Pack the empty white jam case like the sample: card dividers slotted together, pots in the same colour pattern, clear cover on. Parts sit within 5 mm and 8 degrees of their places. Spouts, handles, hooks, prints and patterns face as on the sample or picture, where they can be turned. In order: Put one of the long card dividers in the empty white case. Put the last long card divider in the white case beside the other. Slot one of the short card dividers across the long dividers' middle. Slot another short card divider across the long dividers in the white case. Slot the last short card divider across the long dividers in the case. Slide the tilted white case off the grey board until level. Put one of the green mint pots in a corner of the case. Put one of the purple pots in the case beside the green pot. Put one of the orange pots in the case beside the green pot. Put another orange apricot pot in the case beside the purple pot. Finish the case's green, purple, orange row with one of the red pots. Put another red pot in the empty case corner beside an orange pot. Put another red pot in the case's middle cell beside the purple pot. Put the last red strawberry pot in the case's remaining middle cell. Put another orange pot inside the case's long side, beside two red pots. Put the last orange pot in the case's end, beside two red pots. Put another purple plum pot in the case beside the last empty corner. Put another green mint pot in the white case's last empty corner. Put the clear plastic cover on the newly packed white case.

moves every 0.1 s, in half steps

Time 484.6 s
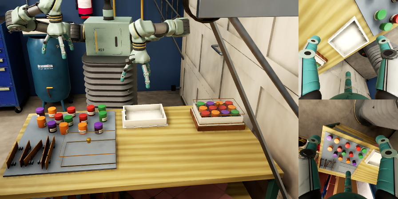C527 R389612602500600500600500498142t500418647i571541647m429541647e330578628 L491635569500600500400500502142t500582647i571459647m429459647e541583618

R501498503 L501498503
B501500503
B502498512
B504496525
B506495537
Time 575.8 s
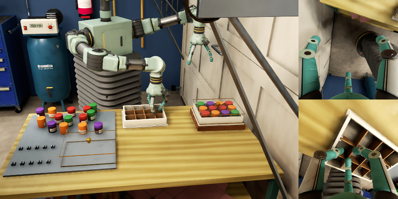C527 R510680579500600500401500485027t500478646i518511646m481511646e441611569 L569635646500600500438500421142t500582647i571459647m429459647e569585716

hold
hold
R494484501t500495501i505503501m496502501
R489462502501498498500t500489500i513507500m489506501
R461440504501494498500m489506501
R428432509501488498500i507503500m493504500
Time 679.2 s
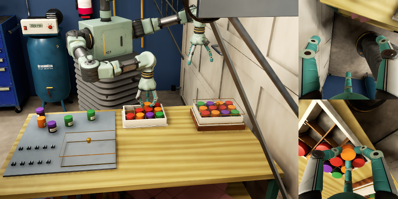C527 R500678590500600500589500545034t500475645i522513646m478513646e433623566 L570635646500600500438500421142t500582647i571459647m429459647e568585716

R497510501
R497504501
R497500501
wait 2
R497498501t500504498i493497497m507497497
Rt500499500i499500500m501500500
Rt500499500i501501500m499501500
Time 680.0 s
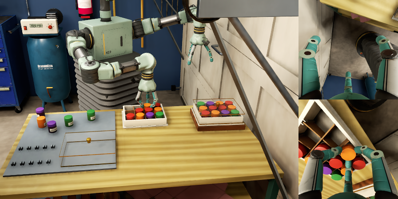C527 R499679590500600500589500545036t500474645i523513647m478513647e433624567 L570635646500600500438500421142t500582647i571459647m429459647e568585716

R497498501t500498500i502501500m498501500
Rt500498500i502501500m498501500
hold
Rm499501500
R497498501
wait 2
R497496501
R497494501i501501500m499500500
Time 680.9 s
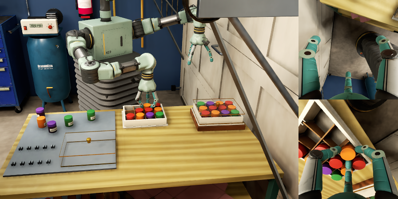C527 R499680590500600500589500545041t500472646i525514647m475515647e433624567 L570635646500600500438500421142t500582647i571459647m429459647e568585716

R496482499t500499501m498500500
R494464498t500498501i501501500
R473450493501496498500t500496501i503501500m497501500
R438448484501492498500
R402458473500484500500i502501500
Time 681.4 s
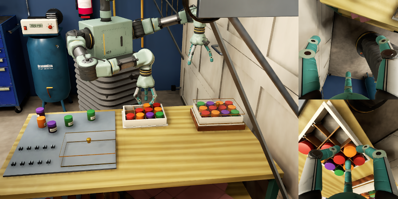C527 R496673589500600500588500547047t500468647i527516647m472516647e430620564 L570635646500600500438500421142t500582647i571459647m429459647e568585716

R376472465500478500500
R364486462502472501500
R360494460502472501500
R360496460502470501500
R360496460500470500500
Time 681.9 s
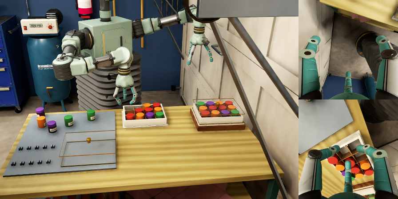C527 R469670581501600500578499562049t500468647i528516647m472516647e402616558 L569635646500600500438500421142t500582647i571459647m429459647e568585716

R359496461499470502500
R359496461499470502500
R359498461501470503500
R359498461502470501500
R359496461500472500500
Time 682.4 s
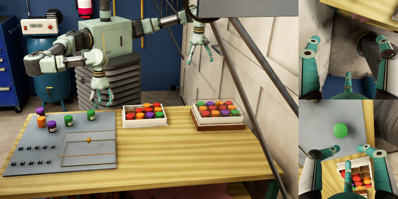C527 R439670572500600500562500578049t500468647i528516647m472516647e370613562 L569635646500600500438500421142t500582647i571459647m429459647e568585716

R361496462500472500500
R361496462500470500500
R362496461499470502500
R362496461499470502500
R362496461499470502500
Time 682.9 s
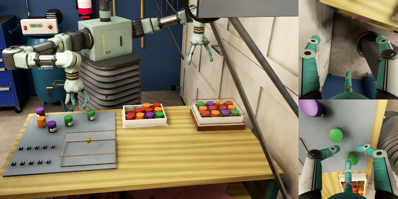C527 R413669565500600500546500589049t500468647i528516647m472516647e341611577 L569635646500600500438500421142t500582647i571459647m429459647e568585716

R361496462500470500500
R361496462500470500500
R365500463500470500500
R371504465499470502500e443496568
R394512471499472502500e459500552
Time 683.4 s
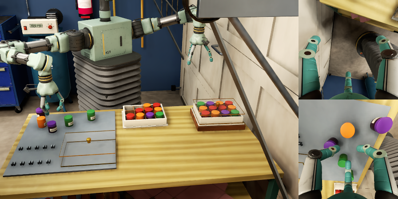C527 R381670555501600501524499597049t500468647i528516647m472516647e323609595 L569635646500600500438500421142t500582647i571459647m429459647e568585716

R424518479499476502500
R456518489499482502500
R481512496
hold
hold
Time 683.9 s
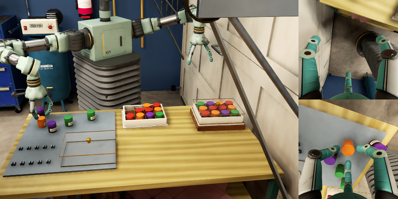C527 R371673552500600500513500599049t500468647i528516647m472516647e320609600 L569635646500600500438500421142t500582647i571459647m429459647e568585716

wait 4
R502496504
hold
hold
hold
R502506501
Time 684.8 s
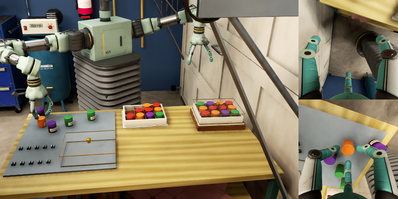C527 R371673553500600500513500599049t500468647i528516647m472516647e320609600 L569635646500600500438500421142t500582647i571459647m429459647e568585716

R503514502
R502524504
R501526503t500504500i496498500m504498500
R501522503500498500500t500505500i495497500m505498500
R499516502t500505500m505498500
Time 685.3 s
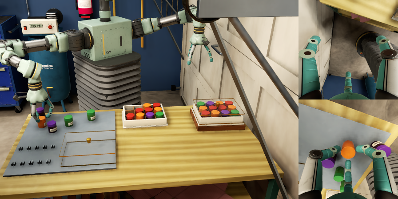C527 R372678552500600500512500599043t500471647i526515647m474515647e320610600 L569635646500600500438500421142t500582647i571459647m429459647e568585716

Rt500505500i495497500m505497500
R501502503t500505500i495497500m504497500
Rt500501500i499500500m502499500
Rt500504498i495497497m505497497
Rt500508496i490493495m511494495
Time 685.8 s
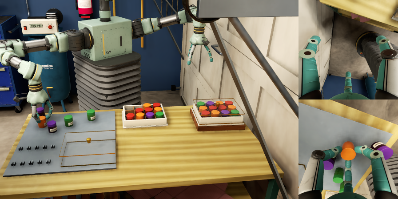C527 R372679553500600500512500599036t500474647i523513647m478513647e320610599 L569635646500600500438500421142t500582647i571459647m429459647e568585716

Rt500512495i486491493m514492493
Rt500511496
hold
R499486502
R499468502
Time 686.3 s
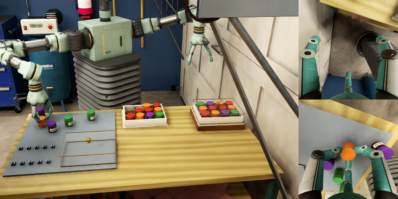C527 R372679553500600500512500599034t500475646i522513646m479513646e320610599 L569635646500600500438500421142t500582647i571459647m429459647e568585716

R509440504500496500500
R528416509500490500500
R557412515500480500500
R590430521500472500500
R616456526500466500500
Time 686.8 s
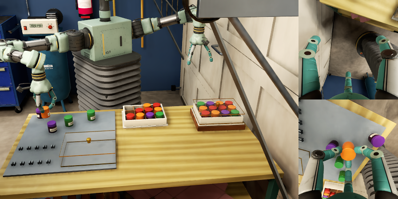C527 R379665554500600500503500600034t500475646i522513646m479513646e323609596 L569634646500600500438500421142t500582647i571459647m429459647e568585716

R629478531500464500500
R634490532500462500500
R635496533501462498500
R635496533501462498500e603504413 Le499498497
R635496533501462498500
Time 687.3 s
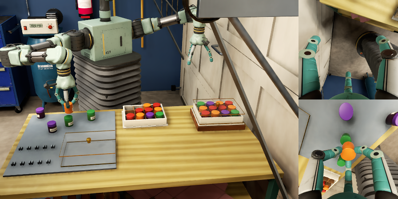C527 R407663560500600501476499597034t500475646i522513646m479513646e340610578 L569635646500600500438500421142t500582647i571459647m429459647e568585716

R635496533500462500500
R635496533498464499500
R634496532498464499500
R634496532498464499500
R634496532500462500500
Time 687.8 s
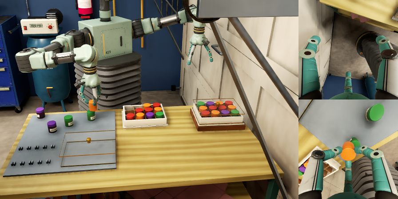C527 R436662566500600500450500587034t500475646i522513646m479513646e366611563 L569635646500600500438500421142t500582647i571459647m429459647e568585716

R635496533501462498500
R635496533501462498500
R634498532501462498500
R628504530498466499500
R619512528498470499500
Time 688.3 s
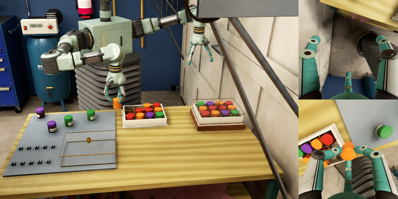C527 R465663572499600501429499570034t500475646i522513646m479513646e396610558 L569635646500600500438500421142t500582647i571459647m429459647e568585716

R593522523498478499500m512491495
R557532515
R524530507
R503520502
R497506501
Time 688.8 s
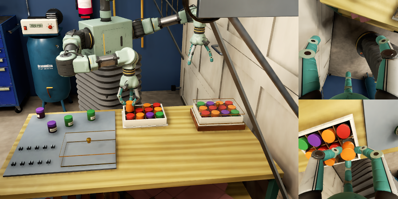C527 R477669575499600500422500563034t500475646i522512646m478512646e409613559 L570635646500600500438500421142t500582647i571459647m429459647e568585716

hold
hold
hold
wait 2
R496498499
hold
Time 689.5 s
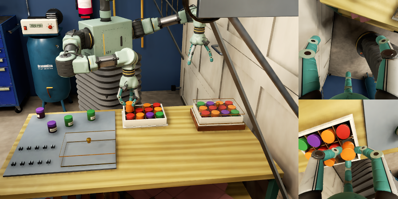C527 R477669575500600500422500563034t500475646i522512646m478512646e409613559 L570635646500600500438500421142t500582647i571459647m429459647e568585716

hold
hold
R496502502
R496508502
R496518502
R497526501
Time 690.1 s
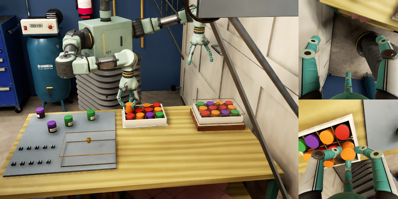C527 R477671575500600500422500563034t500475646i522512646m478512646e409614559 L569635646500600500438500421142t500582647i571459647m429459647e568585716

R499534502
R499536502i488492495m513493494
R499532502
R497524501
R497516501
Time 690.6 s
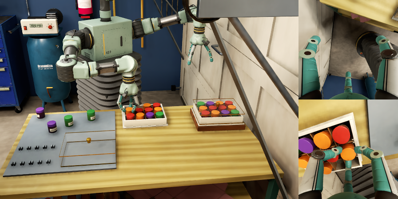C527 R477678575500600500422500563034t500475646i522512646m479513646e408619559 L570635646500600500438500421142t500582647i571459647m429459647e568585716

R497510501
hold
hold
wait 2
R499498502t500506498i493496498m506496498
Rt500501500i499500500m501500500
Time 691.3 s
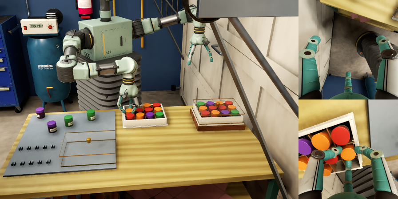C527 R477680575500600500422500563034t500475646i522512646m479513646e408620559 L569635646500600500438500421142t500582647i571459647m429459647e568585716

R499500502t500498500i501501500m499501500
Rt500497500i502501500m498501500
Rt500497500i503501500m497501500
hold
R497498501m498501500
Ri502501500
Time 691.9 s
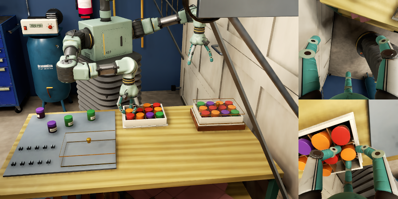C527 R477680575500600500422500563043t500471647i526514647m475515646e409620559 L570635646500600500438500421142t500582647i571459647m429459647e568585716

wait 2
R497496501
R497494501i499500500
R497482501
R496464502t500499500i499500500m499500500
R477452501t500497500i502501500m497501500
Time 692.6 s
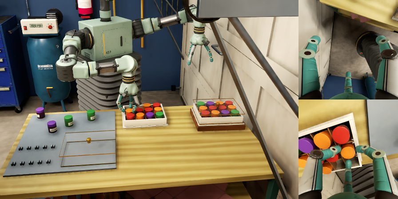C527 R477678575500600500422500563043t500470647i526515646m475515647e408619559 L569635646500600500438500421142t500582647i571459647m429459647e568585716

R443448502500504500500
R407456501501506498500
R379470499501510498500i501501500
R365484499500512500500
R360492498502512501500
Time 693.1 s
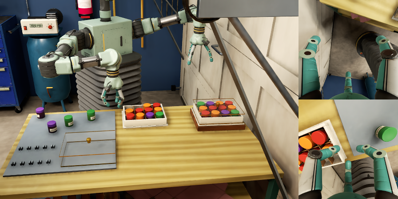C527 R456670575501600500426501567048t500468647i528516647m472516647e390614558 L569635646500600500438500421142t500582647i571459647m429459647e568585716

R361496501502512501500
R362496499502512501500
R362496502500514500500
R361496501499514502500
R360498503499514502500
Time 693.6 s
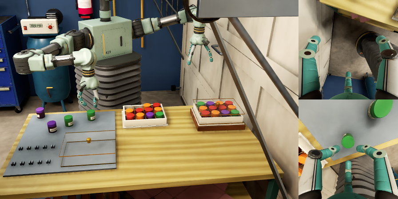C527 R426669574501600500433500574048t500468647i528516647m472516647e359613566 L569635646500600500438500421142t500582647i571459647m429459647e568585716

R361498501501512503500
R362496502502512501500
R362496502500512500500
R362496502500512500500
R362496502500514500500
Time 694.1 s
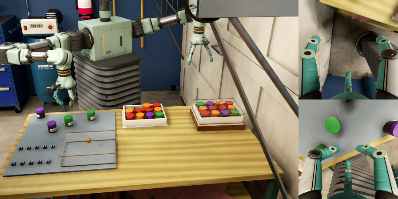C527 R397669575501600500440500580048t500468647i528516647m472516647e330610586 L569635646500600500438500421142t500582647i571459647m429459647e568585716

R362496502499514502500e402486624
R362496502499514502500
R367500503500512500500
R374504503500512500500
R396512503502512501500
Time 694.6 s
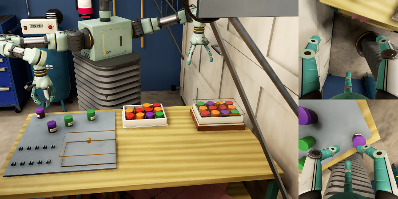C527 R369670575501600500448500585048t500468647i528516647m472516647e313606613 L569635646500600500438500421142t500582647i571459647m429459647e568585716

R426518502501510503500
R457518502499508502500
R480512501
hold
hold
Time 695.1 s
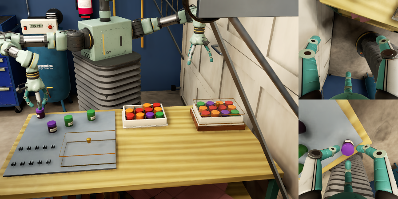C527 R362673575500600500452500588048t500468647i528516647m472516647e310605622 L569635646500600500438500421142t500582647i571459647m429459647e568585716

hold
hold
hold
R502498504
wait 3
R503504502e503510492
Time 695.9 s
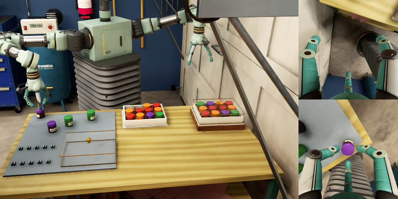C527 R362673575500600500452500588048t500468647i528516647m472516647e310605622 L569635646500600500438500421142t500582647i571459647m429459647e568585716

R505514503500498500500
R503522502
R502524501t500504500i496498500m504498500
R501522503t500505500
R501516503t500505500i496497500m504497500
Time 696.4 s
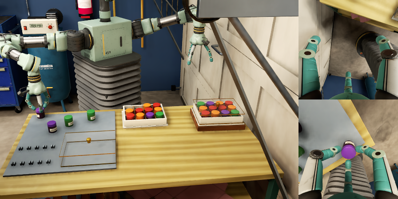C527 R363678575500600500451500587041t500472647i525515647m475515647e310607620 L569635646500600500439500421142t500582647i571459647m429459647e568585716

Rt500505500i496497500m504497500
R499502502t500505500i496497500m504497500
Rt500501500i500501500m504498500
Rt500502499i497498499m503499499
Rt500506498i492495497m508496497
Rt500511496i487492494m512493494
Rt500508497i490493496m510495496
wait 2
